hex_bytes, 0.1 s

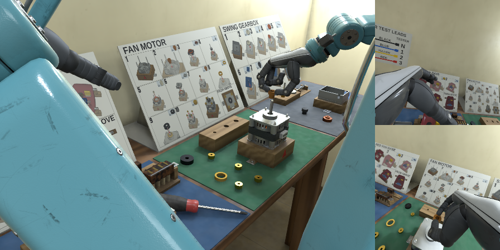R 217 315 837, -34 89 -31, -73 -4 68, 6, tips 18 32 107, 18 61 108, 7 45 62. L -130 112 371, 33 50 80, 89 13 -44, 96, tips 15 12 123, 21 -106 124, 4 -106 125. Base. Camera 484, 1 43 90, 100 -2 0

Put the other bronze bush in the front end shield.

800801809800800800FFF8007CD81A7F382681A800800800800800800800800800000800800800800800800800800800800800800
